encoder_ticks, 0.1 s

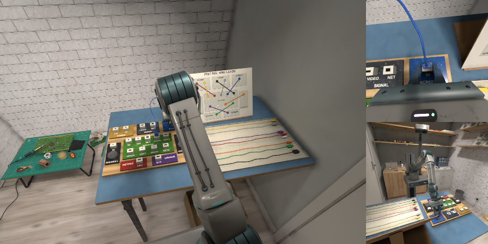R joints -9 50 -14 92 65 7 -55, 747 -21 866, 57 -5 -82, -8 -100 0, 30. Torso joints 532. Base. Head -16 43. Camera 3 127 1549, 70 -20 -68, -28 -96 0
1951,2620,1890,3099,2790,2127,1420,30,532,0,0,2048,1865,2535

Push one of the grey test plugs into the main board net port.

1889,2613,1799,3100,2771,2199,1500,30,532,0,0,2048,1865,2535
